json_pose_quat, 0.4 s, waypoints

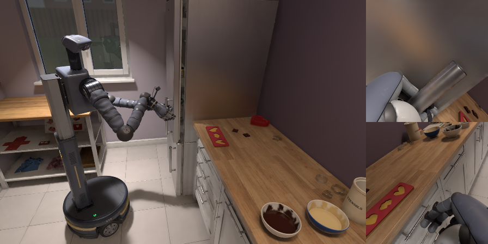R 496 -446 147, 76 -11 -64, -21 -97 -9, 64, tips 16 -12 123, 21 68 125, 4 68 125, -12 50 119, -25 51 105. L 639 -235 83, 25 -96 -14, -97 -26 -1, 0, tips 15 -48 121, 22 -49 125, 5 -44 122, -11 -42 119, -27 -52 108. Base. Camera -293 -1495 764, 58 68 -45, 77 -64 2
{"right": {"position": [0.496, -0.446, 0.147], "rotation": [0.006, 0.898, -0.113, 0.424], "gripper": 0.064, "thumb": [0.016, -0.012, 0.123], "index": [0.021, 0.068, 0.125], "middle": [0.004, 0.068, 0.125], "ring": [-0.012, 0.050, 0.119], "little": [-0.025, 0.051, 0.105]}, "left": {"position": [0.639, -0.235, 0.083], "rotation": [0.399, 0.596, -0.461, 0.523], "gripper": 0.000, "thumb": [0.015, -0.048, 0.121], "index": [0.022, -0.049, 0.125], "middle": [0.005, -0.044, 0.122], "ring": [-0.011, -0.042, 0.119], "little": [-0.027, -0.052, 0.108]}, "base": [0.000, 0.000, 0.000]}

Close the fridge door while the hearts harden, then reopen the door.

{"right": {"position": [0.497, -0.447, 0.146], "rotation": [0.006, 0.899, -0.114, 0.424], "thumb": [0.016, -0.011, 0.124], "middle": [0.004, 0.067, 0.125], "ring": [-0.012, 0.051, 0.119], "little": [-0.024, 0.050, 0.106]}, "left": {"position": [0.654, -0.244, 0.082], "rotation": [0.405, 0.594, -0.464, 0.517], "thumb": [0.023, -0.087, 0.090], "index": [0.017, -0.019, 0.106], "middle": [0.005, -0.035, 0.117], "ring": [-0.011, -0.041, 0.119]}, "base": [0.000, 0.000, -0.001]}
